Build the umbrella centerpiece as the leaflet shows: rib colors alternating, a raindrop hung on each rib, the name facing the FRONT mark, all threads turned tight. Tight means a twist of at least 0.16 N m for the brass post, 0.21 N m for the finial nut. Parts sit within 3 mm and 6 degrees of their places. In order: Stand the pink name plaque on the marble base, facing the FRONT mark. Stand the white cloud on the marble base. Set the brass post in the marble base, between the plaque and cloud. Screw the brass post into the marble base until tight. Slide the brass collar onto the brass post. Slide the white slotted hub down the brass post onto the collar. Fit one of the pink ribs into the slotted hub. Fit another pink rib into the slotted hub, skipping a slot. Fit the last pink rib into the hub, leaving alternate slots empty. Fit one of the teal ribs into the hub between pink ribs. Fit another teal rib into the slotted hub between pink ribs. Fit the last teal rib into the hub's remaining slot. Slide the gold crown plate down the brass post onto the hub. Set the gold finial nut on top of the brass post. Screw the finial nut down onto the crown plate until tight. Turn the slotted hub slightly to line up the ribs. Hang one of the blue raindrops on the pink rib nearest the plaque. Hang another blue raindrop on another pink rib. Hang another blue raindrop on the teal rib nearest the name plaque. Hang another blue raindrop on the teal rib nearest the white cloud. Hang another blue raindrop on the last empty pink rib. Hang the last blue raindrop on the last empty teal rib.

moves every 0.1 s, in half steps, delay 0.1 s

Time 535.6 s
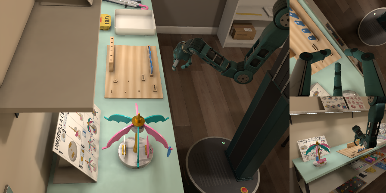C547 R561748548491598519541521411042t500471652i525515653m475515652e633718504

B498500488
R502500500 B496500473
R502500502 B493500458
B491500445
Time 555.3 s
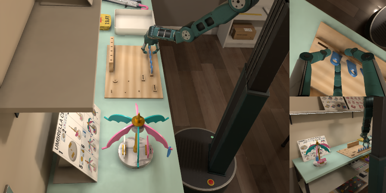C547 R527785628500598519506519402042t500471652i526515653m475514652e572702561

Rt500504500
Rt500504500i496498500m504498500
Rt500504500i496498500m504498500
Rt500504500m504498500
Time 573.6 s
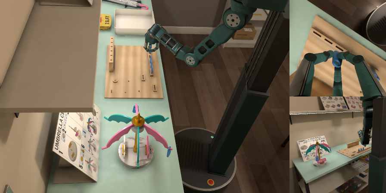C547 R527774615499598519507519402010t500480652i508505652m491505652e581733549

Ri489498495m511498495
Ri489498495m511498495
Ri489498494m512498494
Ri488498494m512498494
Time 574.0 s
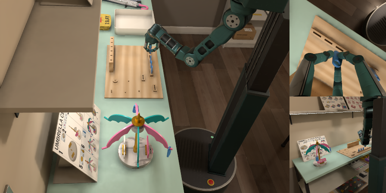C547 R527774616499598519507519402010t500480652i508505652m491505652e581733549

R499496498501500504500i488498494m512498494
R496484495504502511500t500505498i489498495m511498495
R491468488505506526500i489498495m511499495
R480446475506512547500i489498495m511498495
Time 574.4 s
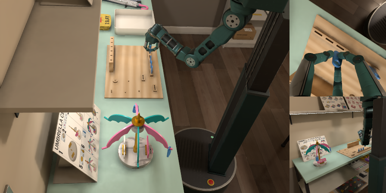C547 R526772615494598521505521402010t500480652i508505652m491505652e582734548

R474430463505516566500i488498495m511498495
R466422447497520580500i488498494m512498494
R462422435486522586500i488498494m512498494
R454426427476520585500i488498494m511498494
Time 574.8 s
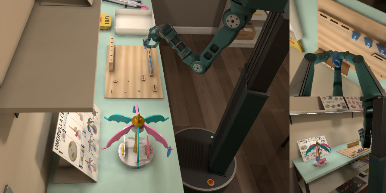C547 R519757606452584525483519403010t500480652i508505652m491505652e591738541

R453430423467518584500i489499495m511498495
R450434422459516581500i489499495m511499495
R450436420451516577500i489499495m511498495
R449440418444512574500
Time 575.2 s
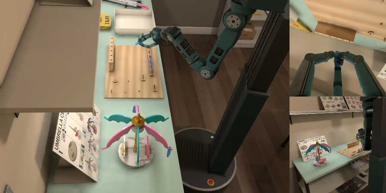C547 R508742591415550517470481407007t500483650i508505652m491505652e601741534

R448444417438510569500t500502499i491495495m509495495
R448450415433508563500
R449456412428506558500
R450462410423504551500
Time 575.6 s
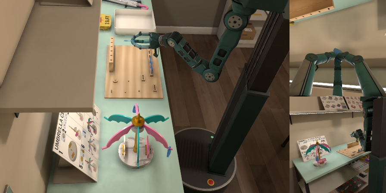C547 R497730573401511511484432428003t500485650i506504651m493504651e605742530

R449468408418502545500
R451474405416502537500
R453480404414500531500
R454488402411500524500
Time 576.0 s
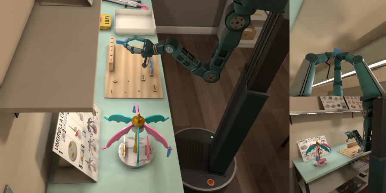C547 R487723554402488515508403478003t500485650i506503651m493504651e604742529

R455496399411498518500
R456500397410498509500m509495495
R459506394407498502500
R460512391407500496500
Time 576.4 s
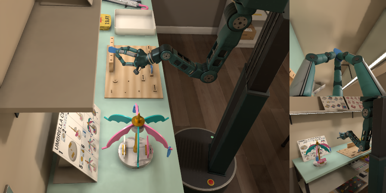C547 R479722533403489523519410540003t500485650i506503651m493504651e598741527

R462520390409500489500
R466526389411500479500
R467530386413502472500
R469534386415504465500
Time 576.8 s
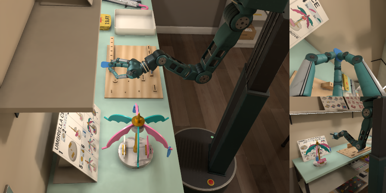C547 R471727511404515524513450586003t500485650i506504651m493504652e589739523

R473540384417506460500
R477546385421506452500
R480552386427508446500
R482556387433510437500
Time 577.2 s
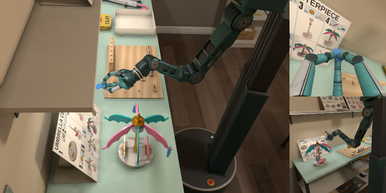C547 R466737487415553509511502599003t500485650i506504651m493504652e577734517

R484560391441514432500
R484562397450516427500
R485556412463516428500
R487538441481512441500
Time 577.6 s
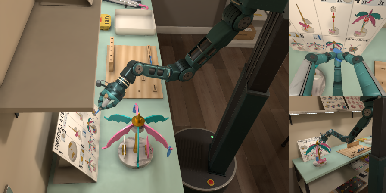C547 R464750464450586489530530591003t500485650i506504651m493504652e561723509

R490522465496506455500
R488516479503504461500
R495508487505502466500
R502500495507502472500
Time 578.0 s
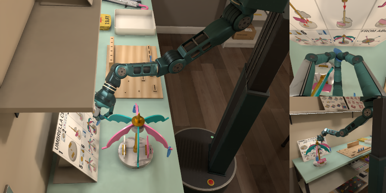C547 R463755456480597487544520588003t500485650i506504651m493504652e546705503

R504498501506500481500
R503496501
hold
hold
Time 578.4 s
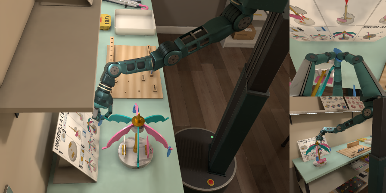C547 R464755456491599490546513588003t500485650i506504651m493504652e538692500

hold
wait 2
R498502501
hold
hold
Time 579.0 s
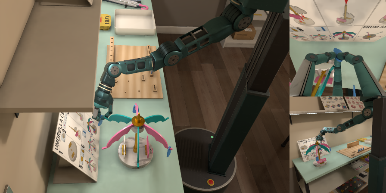C547 R464755456491599490546513588003t500485650i506504651m493504652e538692500

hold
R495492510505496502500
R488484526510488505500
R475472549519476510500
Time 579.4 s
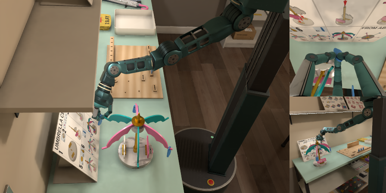C547 R463755457490599492544511589003t500485650i506504651m493504652e538691500

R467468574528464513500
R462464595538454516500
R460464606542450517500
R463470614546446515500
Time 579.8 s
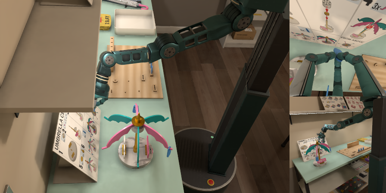C547 R456748474480597509518494598003t500485650i506504651m493504652e534685503

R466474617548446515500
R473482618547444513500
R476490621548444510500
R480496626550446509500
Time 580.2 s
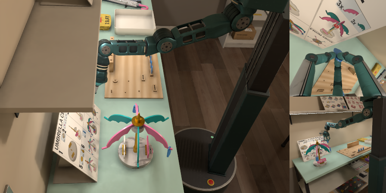C547 R448743498462588529482463591003t500485650i506504651m493504652e532682510

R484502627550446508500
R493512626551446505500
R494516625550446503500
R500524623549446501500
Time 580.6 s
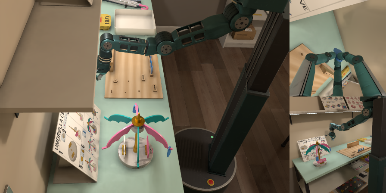C547 R445744524445574539455434560003t500485650i506504651m493504652e534692518

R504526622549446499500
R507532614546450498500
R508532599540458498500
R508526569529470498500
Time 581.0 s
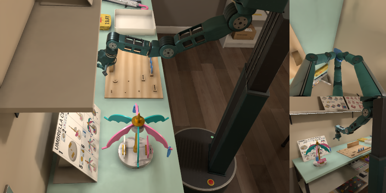C547 R445749549431561538440422517003t500485650i506504651m493504652e540704527

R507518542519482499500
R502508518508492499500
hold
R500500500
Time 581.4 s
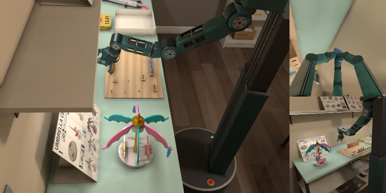C547 R446752557427558536438421501003t500485650i506504651m493504652e544709531

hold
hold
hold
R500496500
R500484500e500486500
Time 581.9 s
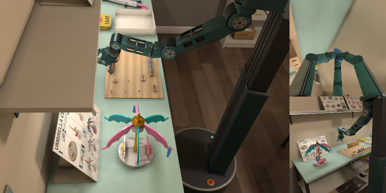C547 R446752557427558536438421501003t500485650i506504651m493504652e544708532

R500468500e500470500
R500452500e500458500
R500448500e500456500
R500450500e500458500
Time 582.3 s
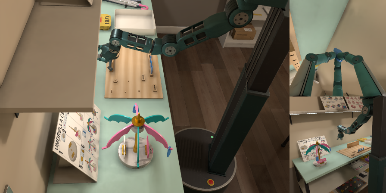C547 R446745557427558536438421501003t500485650i506504651m493504652e544703532

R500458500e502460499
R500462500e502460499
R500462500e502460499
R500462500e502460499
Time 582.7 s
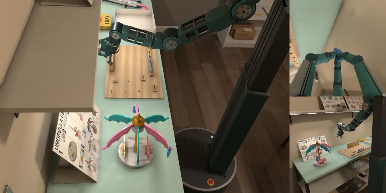C547 R446736557427558536438421501003t500485650i506504651m493504652e543695532

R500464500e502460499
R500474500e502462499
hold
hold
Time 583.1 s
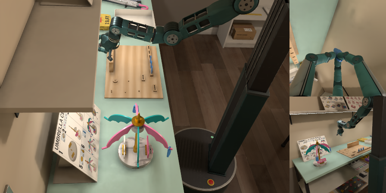C547 R446730557427558536438421501003t500485650i506504651m493504652e543687532

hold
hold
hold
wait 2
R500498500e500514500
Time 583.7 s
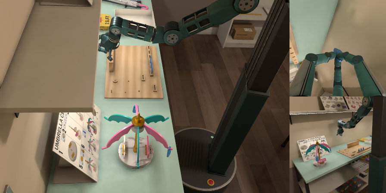C547 R446730557427558536438421501003t500485650i506504651m493504652e544686531

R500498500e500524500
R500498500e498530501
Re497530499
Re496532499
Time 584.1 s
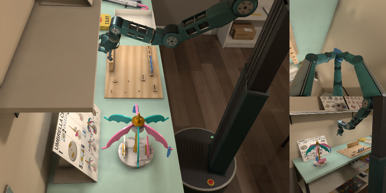C547 R446730556427558536438421501003t500485650i506504651m493504652e543690532

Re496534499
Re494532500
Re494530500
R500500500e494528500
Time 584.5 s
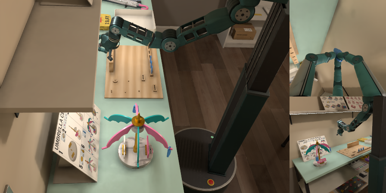C547 R446730556427558536438421501003t500485650i506504651m493504652e542697532

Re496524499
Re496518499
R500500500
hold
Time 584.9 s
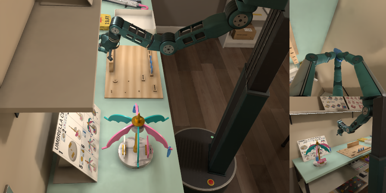C547 R446730556427558536438421501003t500485650i506504651m493504652e541702532

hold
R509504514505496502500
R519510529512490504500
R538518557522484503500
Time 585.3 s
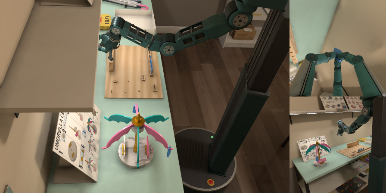C547 R448730558426556536439421498003t500485650i506504651m493504652e542703532

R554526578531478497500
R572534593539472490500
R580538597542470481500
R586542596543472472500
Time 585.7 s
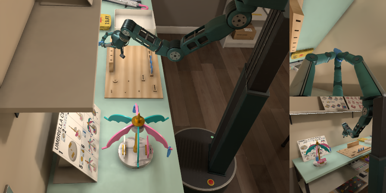C547 R459736574422551535439427470003t500485650i506504651m493504652e552715537

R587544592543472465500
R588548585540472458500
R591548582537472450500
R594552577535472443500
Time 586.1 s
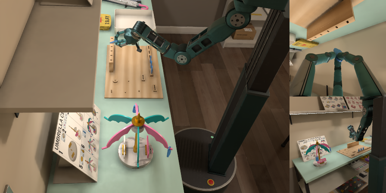C547 R477745593429561535433457440003t500485650i506504651m493504652e564724542

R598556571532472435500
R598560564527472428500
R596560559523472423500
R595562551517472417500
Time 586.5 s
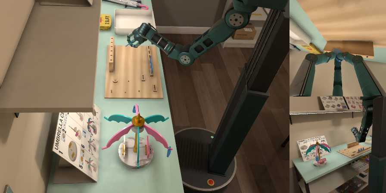C547 R498757607455581538438502421003t500485650i506504651m493504652e571727545

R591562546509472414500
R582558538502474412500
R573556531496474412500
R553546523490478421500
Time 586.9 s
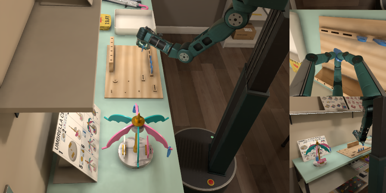C547 R517770616502593538468536412003t500485650i506504651m493504652e570726548

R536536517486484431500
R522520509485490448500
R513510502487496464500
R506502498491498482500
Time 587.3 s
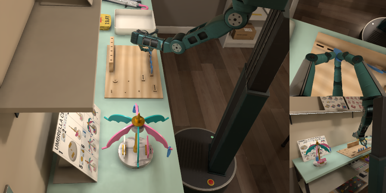C547 R525776619539587531494536407003t500485650i506504651m493504652e560716554

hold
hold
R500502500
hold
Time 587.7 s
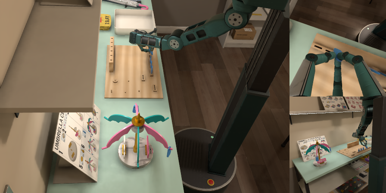C547 R526776619543585529497534406003t500485650i506504651m493504652e556712556

hold
R504504501502496510500
R510508498503492520500
R516510498505490526500
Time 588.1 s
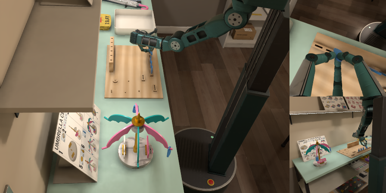C547 R526777619539587530497534406003t500485650i506504651m493504652e558714556

R515508499505490526500
R513510500505490526500
R511510500506490523500
R506510500504492516500
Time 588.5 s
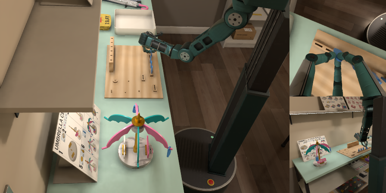C547 R528779619520591535497537407003t500485650i506504651m493504652e572726550

R503510501
R500508500
R498508501
R500510500
